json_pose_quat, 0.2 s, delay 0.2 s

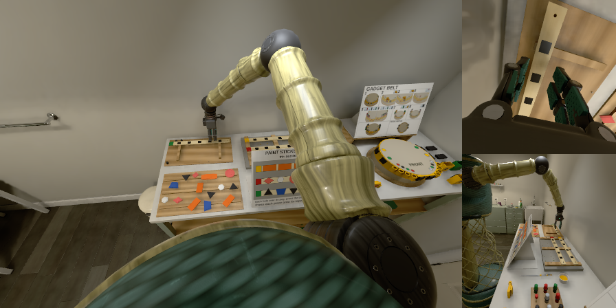R 870 -286 77, -1 0 -100, -92 39 1, 44. Base. Head -27 50. Camera 120 -36 818, 58 -29 -76, -45 -89 0
{"arm": {"position": [0.870, -0.286, 0.077], "rotation": [0.003, 0.553, -0.833, -0.005], "gripper": 0.044}, "base": [0.000, 0.000, 0.000], "head": [-0.470, 0.868]}

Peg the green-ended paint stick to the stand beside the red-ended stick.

{"arm": {"position": [0.869, -0.285, 0.033], "rotation": [0.002, 0.553, -0.833, -0.002], "gripper": 0.022}}
